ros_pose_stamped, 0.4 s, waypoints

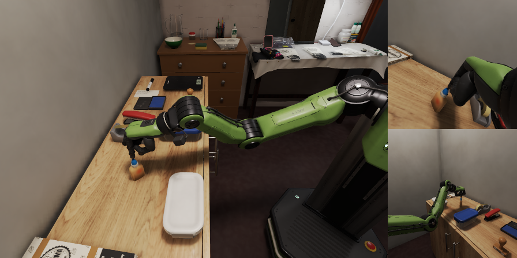R 667 -528 900, 33 -21 -92, 61 -70 38, 0, tips 21 44 80, 18 46 124, 6 44 74, -10 40 66. Camera 795 -100 1327, -51 -58 -64, -74 67 -3
pose: {position: {x: 0.6665, y: -0.5279, z: 0.9003}, orientation: {x: 0.914, y: 0.353, z: 0.120, w: 0.163}}
gripper: {position: 0.0000}
thumb: {thumb_x: 0.0210, thumb_y: 0.0438, thumb_z: 0.0803}
index: {index_x: 0.0177, index_y: 0.0464, index_z: 0.1241}
middle: {middle_x: 0.0058, middle_y: 0.0435, middle_z: 0.0744}
ring: {ring_x: -0.0102, ring_y: 0.0402, ring_z: 0.0658}

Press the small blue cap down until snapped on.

pose: {position: {x: 0.6663, y: -0.5287, z: 0.8871}, orientation: {x: 0.916, y: 0.349, z: 0.119, w: 0.159}}
thumb: {thumb_x: 0.0210, thumb_y: 0.0439, thumb_z: 0.0801}
index: {index_x: 0.0175, index_y: 0.0476, index_z: 0.1249}
middle: {middle_x: 0.0058, middle_y: 0.0435, middle_z: 0.0743}
ring: {ring_x: -0.0102, ring_y: 0.0402, ring_z: 0.0657}
